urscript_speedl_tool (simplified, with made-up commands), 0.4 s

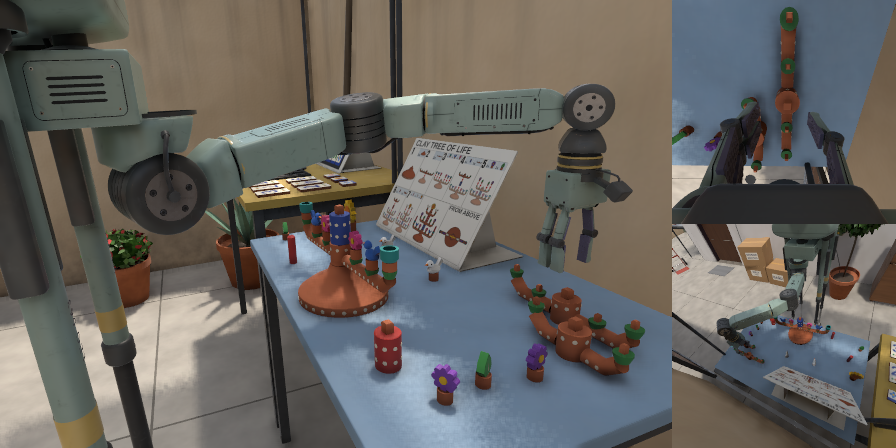R 382 283 682, -1 100 0, 94 1 34, 61. Base. Camera 408, -1 29 96, 100 5 0

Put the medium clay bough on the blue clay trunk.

speedl(in_tool([-0.005, 0.004, 0.044, 0.00, 0.00, 0.00]), a=5)
rq_move(125)
set_base([0.000, 0.000, 0.000])
